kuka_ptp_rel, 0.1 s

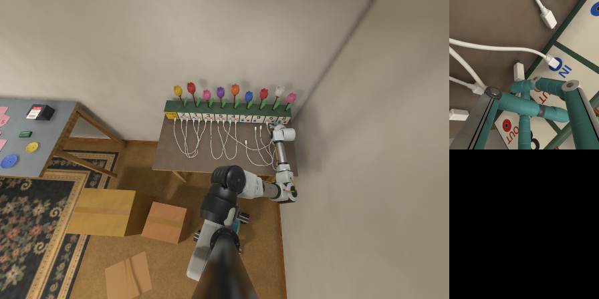R joints -50 8 77 98 52 -47 -3, -162 -834 890, 24 -62 -74, 28 -69 67, 40, tips 0 54 154, -13 -7 188, -8 5 198. Torso joints 490. Base. Head -72 66. Camera -13 -67 1992, 13 -38 -91, -95 -31 0

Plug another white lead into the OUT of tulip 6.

PTP_REL {A1 1.24, A2 -0.17, A3 0.07, A4 0.53, A5 -3.19, A6 -0.77, A7 2.97}
GRIP(36.5)
